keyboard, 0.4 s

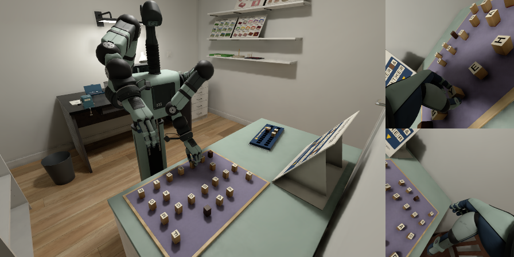R -138 259 467, 0 100 0, 66 0 -75, 81, tips 13 -10 103, 18 89 104, 3 90 105, -11 90 102. L -2 526 683, 2 100 0, -69 1 72, 9, tips 13 -24 104, 13 -55 105, 6 -37 63, -8 -34 56. Base. Camera 561, 0 45 89, 100 1 0

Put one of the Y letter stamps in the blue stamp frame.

L> d2 r18 w1 x9 thumb 2 -13 -4 index 2 12 -4 middle 0 0 -5 ring 0 0 -2
